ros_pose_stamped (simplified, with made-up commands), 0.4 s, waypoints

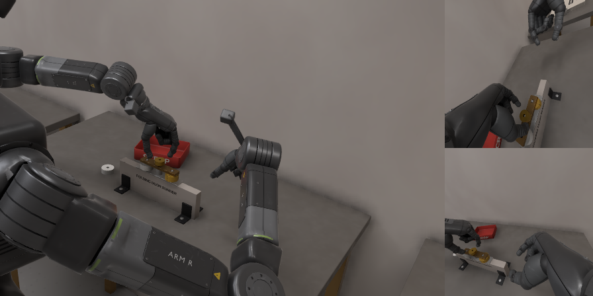R 522 -81 190, -14 65 -74, 98 21 0, 20, tips 15 23 124, 15 70 126, 6 44 74, -10 40 66, -21 39 60. L 505 120 147, 0 0 -100, -87 50 0, 22, tips 15 -21 125, 15 -73 125, 6 -43 74, -10 -40 66, -21 -39 60. Base. Camera -230 -751 787, 66 59 -47, 70 -70 10
right_pose: {position: {x: 0.5223, y: -0.0810, z: 0.1905}, orientation: {x: -0.588, y: -0.725, z: -0.225, w: 0.279}}
right_gripper: {position: 0.0196}
right_thumb: {thumb_x: 0.0147, thumb_y: 0.0225, thumb_z: 0.1244}
right_index: {index_x: 0.0152, index_y: 0.0705, index_z: 0.1258}
right_middle: {middle_x: 0.0060, middle_y: 0.0438, middle_z: 0.0745}
right_ring: {ring_x: -0.0096, ring_y: 0.0402, ring_z: 0.0662}
right_little: {little_x: -0.0212, little_y: 0.0393, little_z: 0.0598}
left_pose: {position: {x: 0.5049, y: 0.1202, z: 0.1474}, orientation: {x: 0.502, y: -0.865, z: 0.000, w: 0.001}}
left_gripper: {position: 0.0222}
left_thumb: {thumb_x: 0.0148, thumb_y: -0.0209, thumb_z: 0.1245}
left_index: {index_x: 0.0153, index_y: -0.0730, index_z: 0.1254}
left_middle: {middle_x: 0.0059, middle_y: -0.0431, middle_z: 0.0741}
left_ring: {ring_x: -0.0099, ring_y: -0.0401, ring_z: 0.0660}
left_little: {little_x: -0.0214, little_y: -0.0392, little_z: 0.0595}
base: {forward: 0.0000, left: 0.0000, turn_left: 0.000}

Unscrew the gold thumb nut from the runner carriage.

right_pose: {position: {x: 0.5223, y: -0.0810, z: 0.1903}, orientation: {x: -0.588, y: -0.725, z: -0.225, w: 0.279}}
right_gripper: {position: 0.0198}
right_thumb: {thumb_x: 0.0148, thumb_y: 0.0222, thumb_z: 0.1244}
right_index: {index_x: 0.0150, index_y: 0.0708, index_z: 0.1258}
right_middle: {middle_x: 0.0059, middle_y: 0.0438, middle_z: 0.0745}
right_ring: {ring_x: -0.0097, ring_y: 0.0402, ring_z: 0.0655}
right_little: {little_x: -0.0209, little_y: 0.0387, little_z: 0.0591}
left_pose: {position: {x: 0.5056, y: 0.1204, z: 0.1274}, orientation: {x: 0.502, y: -0.865, z: -0.001, w: 0.002}}
left_gripper: {position: 0.0223}
left_thumb: {thumb_x: 0.0147, thumb_y: -0.0212, thumb_z: 0.1246}
left_index: {index_x: 0.0151, index_y: -0.0731, index_z: 0.1254}
left_middle: {middle_x: 0.0059, middle_y: -0.0432, middle_z: 0.0743}
left_ring: {ring_x: -0.0099, ring_y: -0.0402, ring_z: 0.0661}
left_little: {little_x: -0.0210, little_y: -0.0391, little_z: 0.0588}
base: {forward: -0.0001, left: 0.0000, turn_left: 0.000}
